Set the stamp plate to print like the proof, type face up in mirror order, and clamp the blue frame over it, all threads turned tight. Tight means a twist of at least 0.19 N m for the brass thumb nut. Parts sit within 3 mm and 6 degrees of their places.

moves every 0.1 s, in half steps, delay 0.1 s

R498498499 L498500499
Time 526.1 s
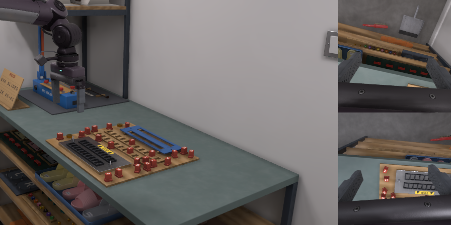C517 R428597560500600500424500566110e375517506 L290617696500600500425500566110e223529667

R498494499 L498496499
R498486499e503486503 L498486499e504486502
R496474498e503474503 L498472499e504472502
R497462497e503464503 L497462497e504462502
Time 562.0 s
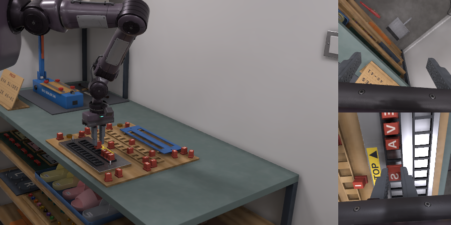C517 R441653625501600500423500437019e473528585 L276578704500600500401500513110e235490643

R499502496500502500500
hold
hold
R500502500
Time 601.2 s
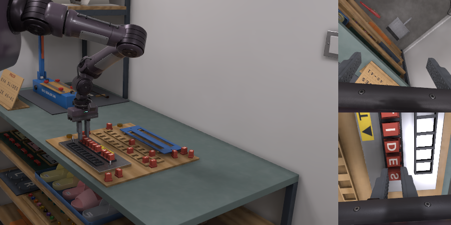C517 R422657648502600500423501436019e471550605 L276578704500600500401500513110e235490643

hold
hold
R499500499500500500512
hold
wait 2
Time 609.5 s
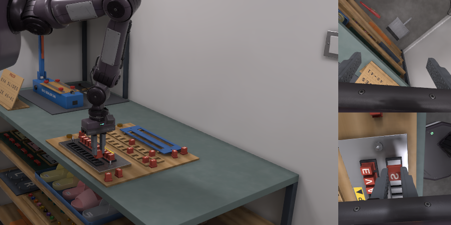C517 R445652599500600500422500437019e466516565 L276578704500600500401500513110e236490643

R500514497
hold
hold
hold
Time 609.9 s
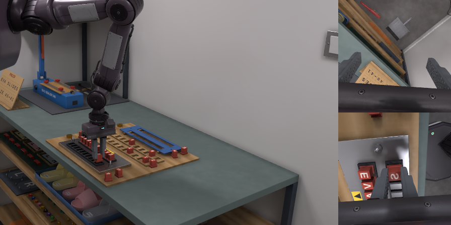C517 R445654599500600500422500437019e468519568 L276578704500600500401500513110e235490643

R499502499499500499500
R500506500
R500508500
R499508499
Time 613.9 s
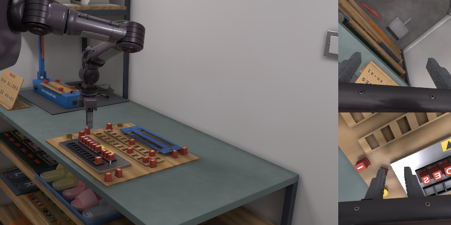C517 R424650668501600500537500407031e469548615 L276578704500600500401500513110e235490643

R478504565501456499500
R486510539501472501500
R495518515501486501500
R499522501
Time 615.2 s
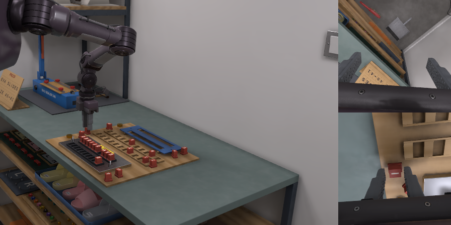C517 R420659681500600500563500422031e461554630 L276578704500600500401500513110e235490642

hold
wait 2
R500498497500500500469
hold
hold
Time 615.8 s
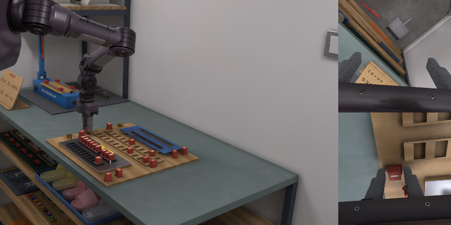C517 R420660681500600500563500422031e461555630 L276578704500600500401500513110e235490642

hold
hold
hold
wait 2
R500472500
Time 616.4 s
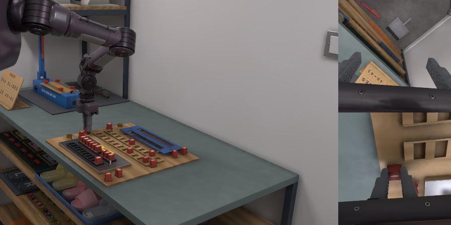C517 R420660681500600500563500422019e461555630 L276578704500600500401500513110e235490642

R500446497500502500500
R505438482500512500500
R511446461500526500500
R517462429500546500500
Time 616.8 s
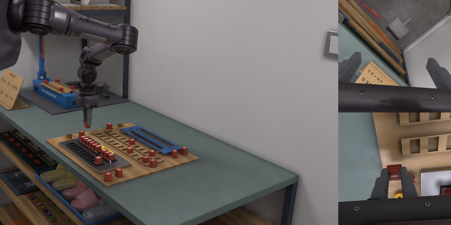C517 R421651680500600501559500420019e463552627 L276578704500600500401500513110e235490642

R528480398500562500500
R533492377500568500500
R537498369499568501500
R537500366499568501500
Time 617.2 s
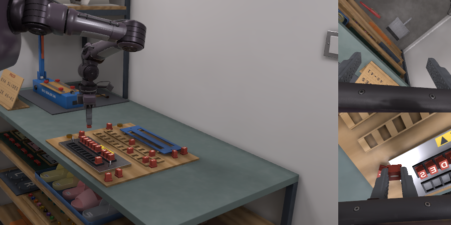C517 R425646663501600501527501404019e471546609 L276578704500600500401500513110e235490642

R535500365500570500500
R534500366500570500500
R534500366499570501500e484426391
R533498375500568500500
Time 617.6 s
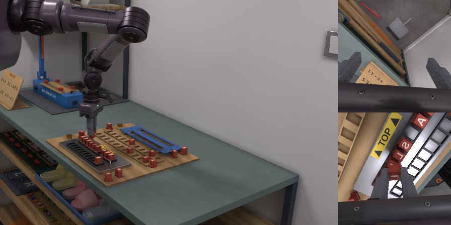C517 R434646630501600500467500406019e473532583 L276578704500600500401500513110e235490643

R529500391500564500500
R522506419500550500500
R513514451500534500500
R506524479500516500500
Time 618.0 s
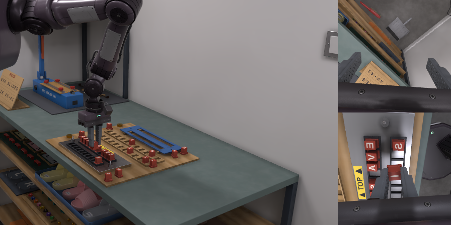C517 R440646608501600499430500429019e467518566 L276578703500600500401500513110e235490643

R502530493500504500500
R499530499
R499524499
R499512496
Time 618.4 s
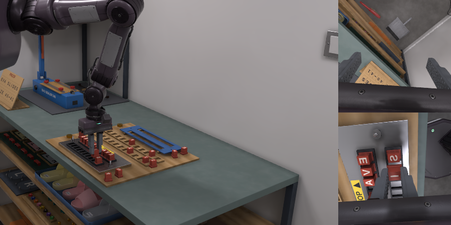C517 R441652604500600500422500437019e469521569 L276578704500600500401500513110e236490643

hold
hold
hold
hold
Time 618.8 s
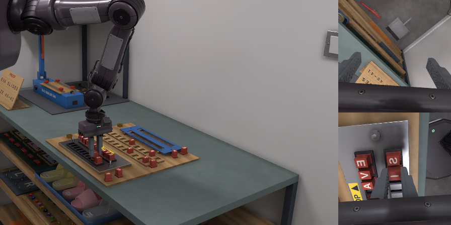C517 R441655603500600500422500437019e469522570 L276578704500600500401500513110e235490643

hold
hold
R499500501
hold
R499498499
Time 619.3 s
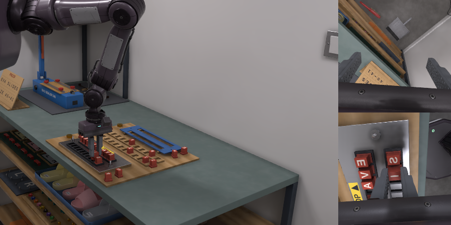C517 R441655604500600500423500437019e469522571 L276578704500600500401500513110e235490643

hold
hold
R500502497
R499506496
R497506497
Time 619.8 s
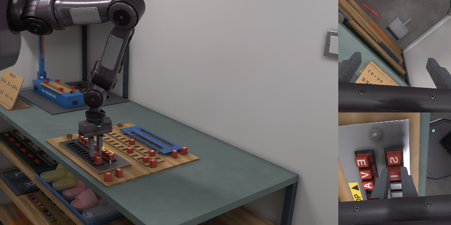C517 R441655604500600500423500437019e469522571 L276578704500600500401500513110e235490643

R499508499
R499510499
R499510499
hold
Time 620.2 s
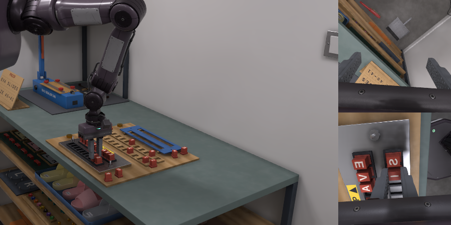C517 R441657604500600500423500437019e470524572 L276578704500600500401500513110e235490643

hold
hold
hold
hold
R499500499500500500512
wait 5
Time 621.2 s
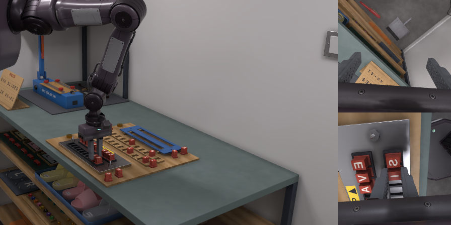C517 R441657604501600500423500437020e470524573 L276578704500600500401500513110e235490643

R500498497
hold
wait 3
R499476499
R500456497500504500500
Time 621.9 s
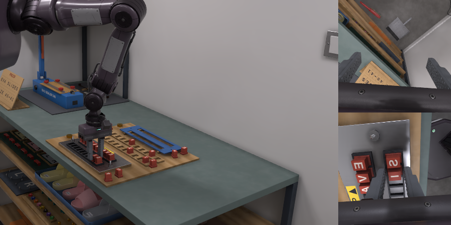C517 R441657604500600500423500437031e470524573 L276578704500600500401500513110e235490643

R506462492500520500500
R515478481500540500500e483480469
R532490469500570500500e481478463
R548496458500594500500e477480459
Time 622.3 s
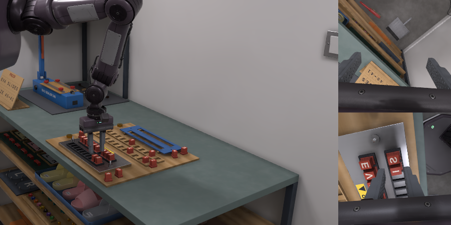C517 R443650602500600499413500450031e467518566 L276578704500600500401500513110e235490643

R559500446500604500500e473480457
R563500442500606500500e473482460
R559498446500606500500e474488462
R551500452500602500500e477496465
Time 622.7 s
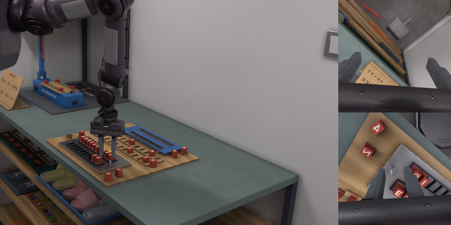C517 R456650591500600499403500524031e461513557 L276578704500600500401500513110e235490643

R536506465501580499500
R522512480501552499500
R510518491500526500500
R502520496
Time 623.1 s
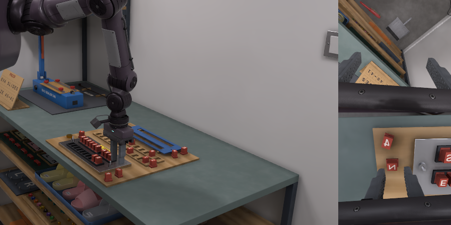C517 R464651583500600500435500576031e457514551 L276578704500600500401500513110e236490643

R499512499
hold
hold
hold
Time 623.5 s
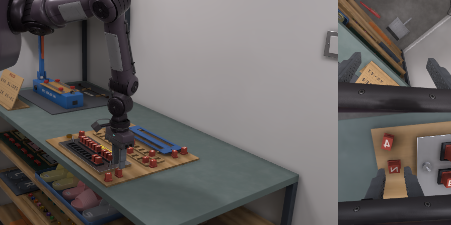C517 R465654583499600500437500578031e459516552 L276578704500600500401500513110e236490643

hold
R499514499
R500528497
R500528497
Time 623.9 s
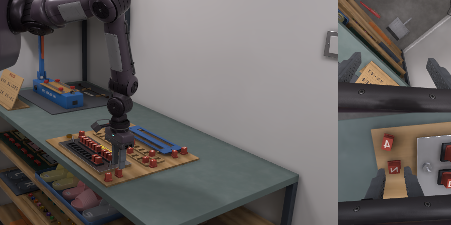C517 R465655583500600500437500578031e460517553 L276578704500600500401500513110e236490643

R499522499
R499512499
hold
hold
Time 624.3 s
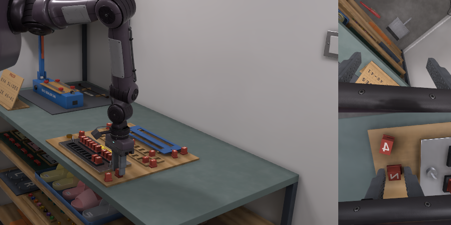C517 R465661583499600500437500578031e463520556 L276578704500600500401500513110e236490643

hold
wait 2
R497498497
hold
hold
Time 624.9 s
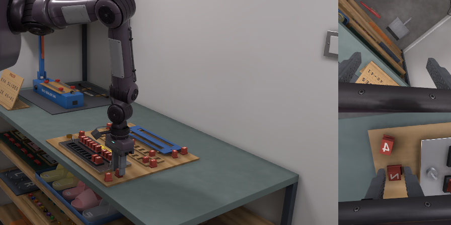C517 R465660583500600500437500578031e463520556 L276578704500600500401500513110e236490643

hold
R499500499500500500469
hold
hold
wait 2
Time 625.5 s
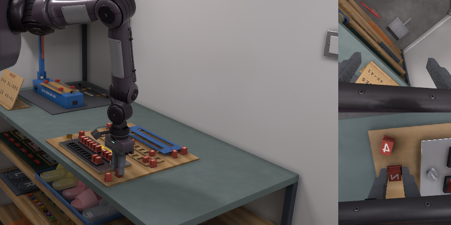C517 R465661583499600500437500578019e463520556 L276578704500600500401500513110e236490643

hold
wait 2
R499472499
R497444500500498500500
R488438505500482500500e471460473
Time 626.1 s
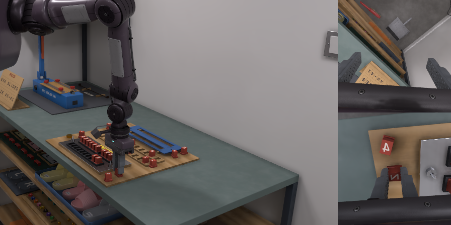C517 R465658583499600500437500577019e461518555 L276578704500600500401500513110e236490643

R476446516501460499500e478466484
R458464534501430499500e499478511
R443482550500406500500e518496529
R432494562499396499500e530514540
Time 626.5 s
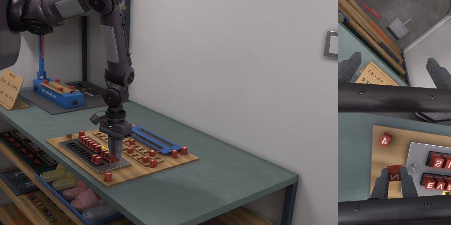C517 R459647587500600500416500554019e457510552 L276578703500600500401500513110e236490643

R428498566499394499500e537526548
R430500562500394500500e537532550
R437500553500400500500e532534549
R454506538500422500500
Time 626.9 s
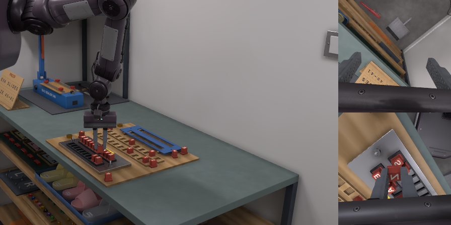C517 R444646602500600499403500476019e464515562 L276578704500600500401500513110e236490643

R472514522500448500500
R487524509500474500500
R497530503
R500528497
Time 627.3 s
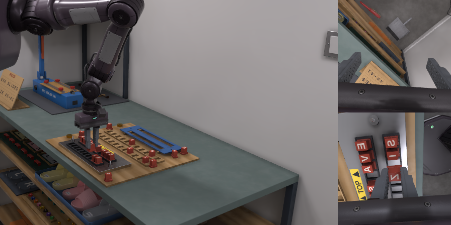C517 R437649608501600499422500437019e469522570 L276578704500600500401500513110e235490643

R500522497501500501500
R500512497
R497504497
hold
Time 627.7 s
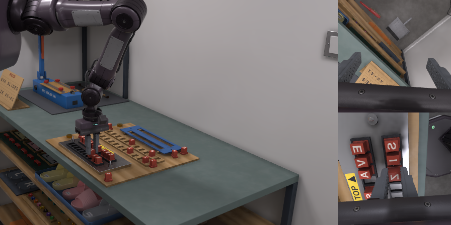C517 R438655608500600500422500437019e471525574 L276578704500600500401500513110e235490643

hold
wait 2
R501498499
hold
hold
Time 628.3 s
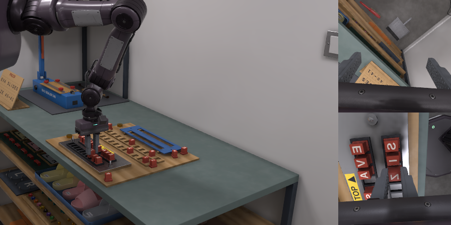C517 R438655608500600500422500437019e471525574 L276578704500600500401500513110e235490643

hold
R499502499499500499500
R499506499
R500508500
R499508499
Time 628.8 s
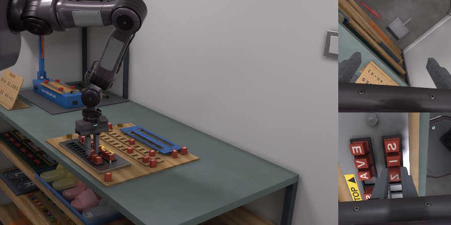C517 R438656608501600499422500437019e471526575 L276578704500600500401500513110e235490643

R497508497
R499512499
hold
hold
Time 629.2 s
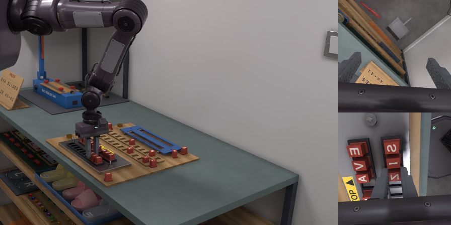C517 R438658608501600499422500437019e472527576 L276578704500600500401500513110e235490643

R499500499
hold
R499500499500500500512
hold
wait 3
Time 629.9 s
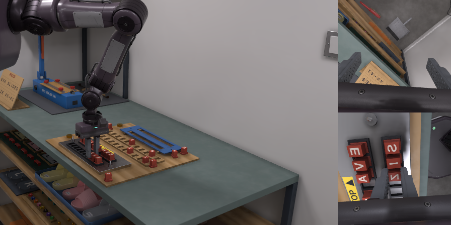C517 R438658608501600499422500437022e472527576 L276578704500600500401500513110e235490643

hold
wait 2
R500476497
R501454499
R513460502
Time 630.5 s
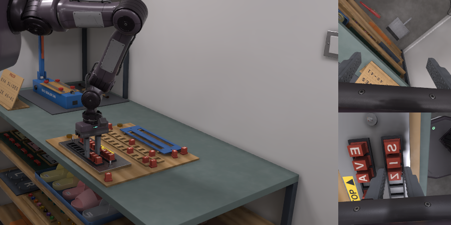C517 R438656608501600499422500437031e471526575 L276578704500600500401500513110e235490643

R531476510500498500500
R562490522500496500500
R590498533e498502491
R609500539500496500500e500510497
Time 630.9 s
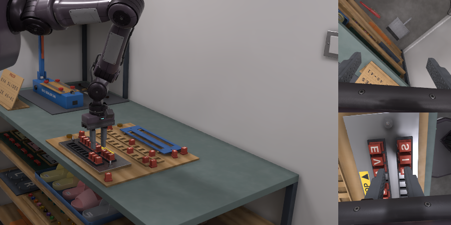C517 R446650611501600499423500436031e469521570 L275578704500600500401500513110e235490643

R621500543
R622500544500496500500
R620498546501496499500
R619498544501496499500
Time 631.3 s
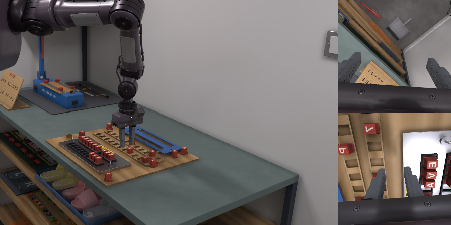C517 R472650620500600499425499434031e470524572 L276578704500600500401500513110e235490643

R621498543
R621498543500498500500
R621498543500496500500
R612498540500496497500
